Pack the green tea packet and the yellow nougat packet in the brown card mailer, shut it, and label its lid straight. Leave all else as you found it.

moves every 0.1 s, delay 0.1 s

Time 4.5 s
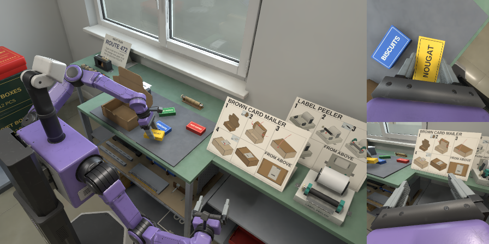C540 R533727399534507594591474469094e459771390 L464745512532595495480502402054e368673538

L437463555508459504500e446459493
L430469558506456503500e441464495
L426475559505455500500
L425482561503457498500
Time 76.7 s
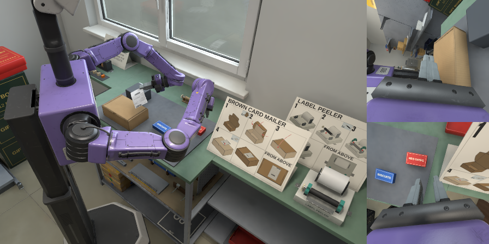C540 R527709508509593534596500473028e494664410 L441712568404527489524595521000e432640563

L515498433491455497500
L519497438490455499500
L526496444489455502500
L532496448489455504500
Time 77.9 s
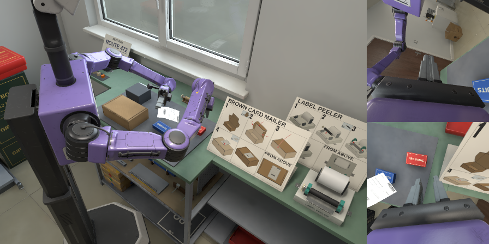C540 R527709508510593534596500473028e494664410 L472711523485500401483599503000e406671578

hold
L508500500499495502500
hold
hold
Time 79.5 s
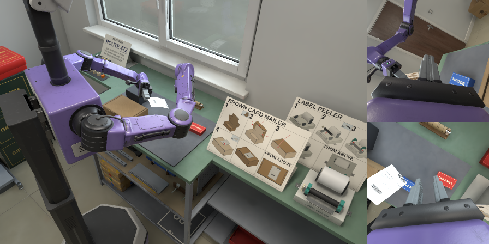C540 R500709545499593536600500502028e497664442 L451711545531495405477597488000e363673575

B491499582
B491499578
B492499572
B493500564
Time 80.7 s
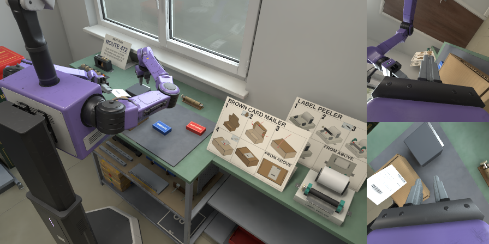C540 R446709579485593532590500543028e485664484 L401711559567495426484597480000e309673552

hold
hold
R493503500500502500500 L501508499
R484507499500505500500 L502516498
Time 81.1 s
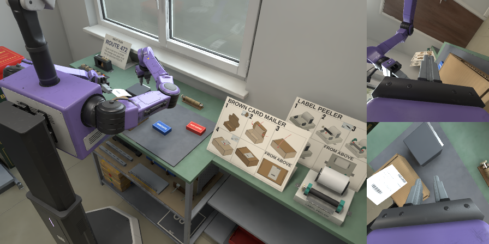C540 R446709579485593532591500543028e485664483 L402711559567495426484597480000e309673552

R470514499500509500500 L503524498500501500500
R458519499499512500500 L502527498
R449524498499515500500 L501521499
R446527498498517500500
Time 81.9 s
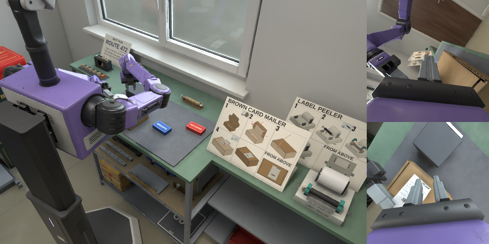C540 R425720578493594533598500520028e474669489 L402720559566495425484597480000e314677552

hold
L501500500
hold
hold
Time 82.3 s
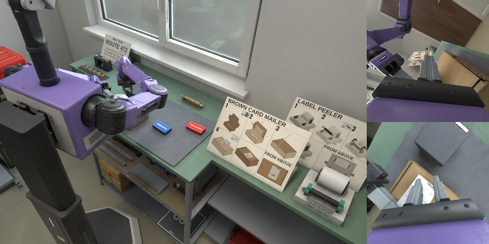C540 R422723578495594534599500516028e472670490 L403720559566495425484597480000e314677552

R500500500500500500471 L500508500
R500501499 L500516500500499500500
R498510498 L499523498
R497520496 L498525497
R495529494 L497525496
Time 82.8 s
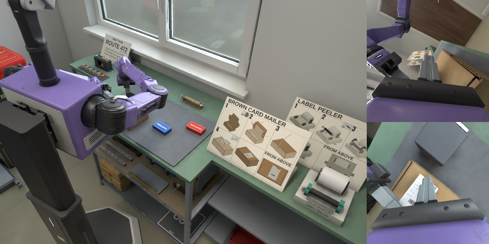C540 R422723578495594534599500516000e472670490 L402723559566495425484597480000e316679552

R495533493 L496523495
R496531494 L497516496
R497528495e495517495
R498522497
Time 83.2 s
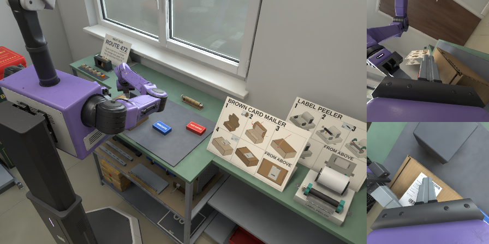C540 R421732576495594533599500516000e471674489 L401730558567495426484597479000e318682551

R499518498
hold
hold
hold
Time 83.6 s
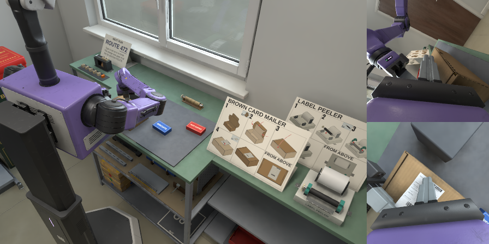C540 R420737575495594534599500516000e470678488 L401731557567495426484597480000e318682551

hold
L500500500500500500514
hold
hold
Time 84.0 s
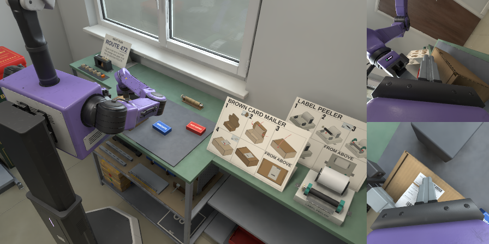C540 R420738575495594534599500516000e470678488 L401731557567495426484597480000e318682551

hold
L496500505
L489501512
L482500520
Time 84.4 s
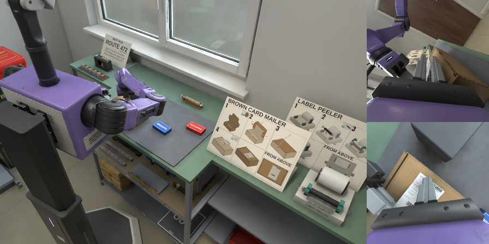C540 R420738575495594534599500516000e470678488 L401731557567495426484597480014e318682551

L478498526
R501498501 L477489527500501501500
R501490501 L478475527
R494486492 L477460527
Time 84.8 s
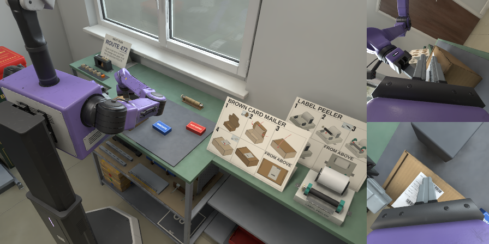C540 R420738575495594534599500516000e470678488 L395731564567496426484597480014e319682551

R481488477 L475447528
R475498469 L474444526
R479511474 L476447523500500499500
R489517485 L482460517
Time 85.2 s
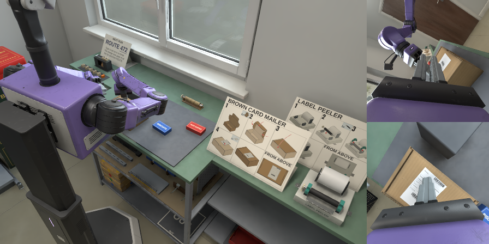C540 R416735571495594534599500516000e472677487 L388717572567496425483596480014e314674553

L490476511
R499503499 L496488506
R500491499
R494487492
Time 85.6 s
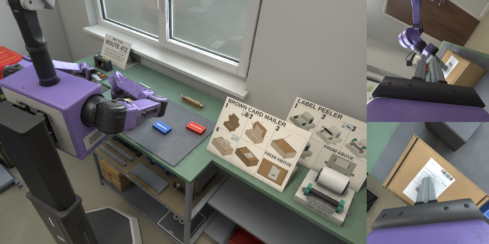C540 R414738567495594534599500516000e472679486 L384708577567496425483597480014e310669554

R483488478
R478498472e502505497
R481511476 L500500499
R490516487
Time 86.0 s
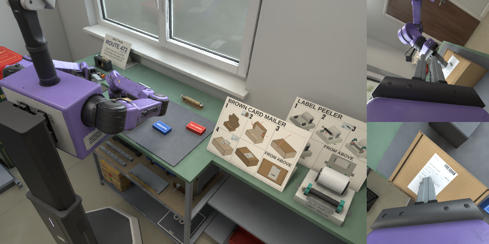C540 R410735563495594534599500516000e473678486 L384707577567496425484597480014e310669554

R496513495
hold
hold
hold
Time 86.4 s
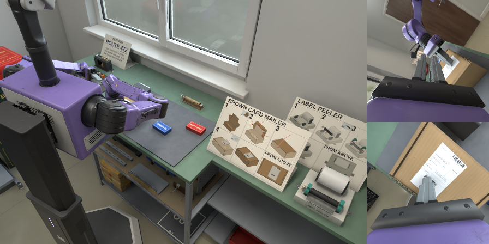C540 R408738560495594534599500516000e473680485 L384707577567496425484597480014e310669554

R499491500499499500524 L500500500500500500526
R499476500
R500455500500500501500
R500439500
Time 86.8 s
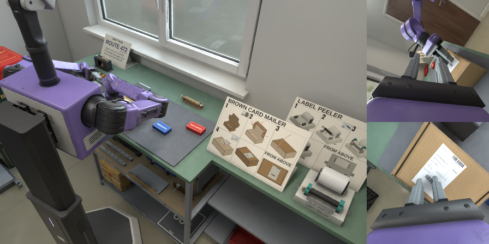C540 R407735560495594533599500517024e473680486 L384707577567496425484597480040e310669554

R500428499
R499425499
R499429499e504463509
R500440500499500499500e502469507
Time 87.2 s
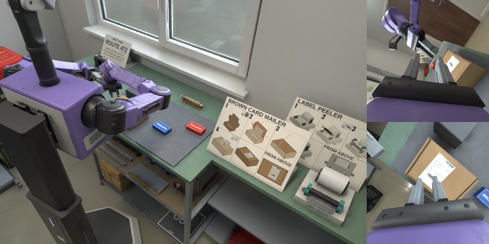C540 R407715560494594534599501516024e476670488 L384707577567496425484597480040e310669554

R501459500
hold
L500500500
hold
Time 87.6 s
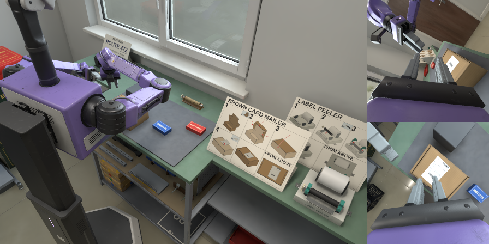C540 R407702560494594533599500516024e476662490 L384707577567496425484597480040e310669554

hold
hold
hold
hold
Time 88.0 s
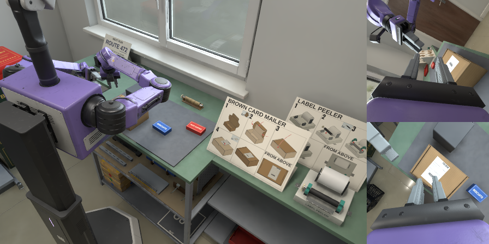C540 R408702560495594533599500516024e476661490 L384707577567496425484597480040e310669554

hold
hold
hold
hold
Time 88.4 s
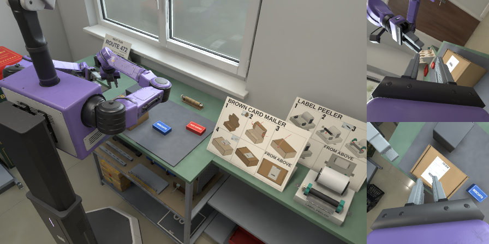C540 R408702560495594533599500516024e476661490 L384707577567496425484597480040e310669554

done
